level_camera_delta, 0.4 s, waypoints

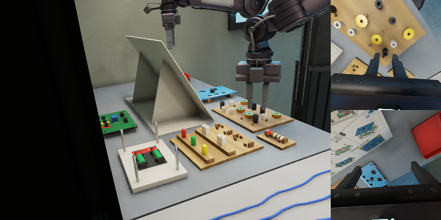R 15 110 1054, 0 100 0, 10 0 99, 110. L 240 258 659, 0 100 0, 89 0 -46, 27. Base. Camera 322, -3 36 93, 100 9 0

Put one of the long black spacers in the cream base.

R501500500500500500500 L498513500500500500500 B500500500
